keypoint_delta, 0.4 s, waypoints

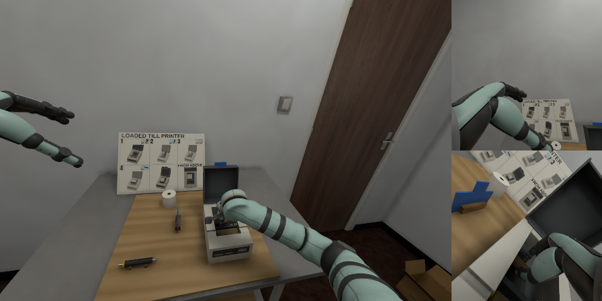R 25 509 474, -1 100 5, -21 -5 98, 4, tips 13 28 104, 13 53 105, 5 36 59. L -221 102 230, 39 61 69, 60 40 -69, 81, tips 13 10 103, 18 -89 104, 3 -89 105. Base. Camera 1367, 4 41 91, 100 -9 0

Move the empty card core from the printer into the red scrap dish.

R501497500498499505500500496t501510497i501490497m500500496 L500500500 B500500500
